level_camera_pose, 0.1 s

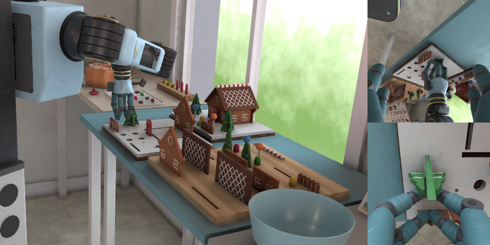R -192 470 1606, 3 100 -2, 47 -4 -88, 2, tips 19 -9 131, 19 9 131, -19 7 130, -19 -5 130. L -389 296 1638, 51 85 -14, 30 -2 95, 112, tips 19 66 131, 19 -66 131, -19 -66 131, -19 66 131. Base. Camera 1352, 2 29 96, 100 -6 0
R452617652503600498547496412002t500500500i500500500m500500500r500500500 L403574660551585486530498595112t500500500i500500500m500500500r500500500 B500500500

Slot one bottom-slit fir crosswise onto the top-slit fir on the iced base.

R452617651503600498547496412006t500497500i500503500m500503500r500497500 L403574660551585486530497595112
